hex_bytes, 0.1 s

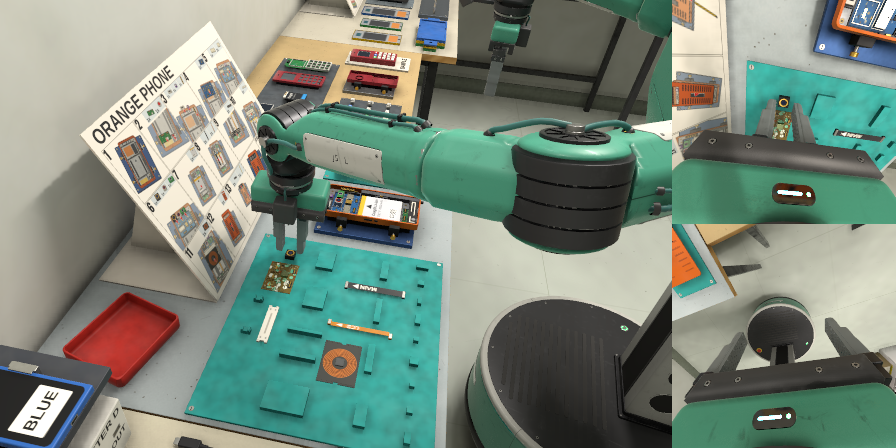R 353 447 1027, 0 100 0, 34 0 94, 110. L -42 571 628, -1 100 1, 98 1 -18, 23. Base. Camera 1406, 4 64 77, 100 -6 0

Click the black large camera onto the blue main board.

8008008008008008000008097FC845800800800CB0800800800
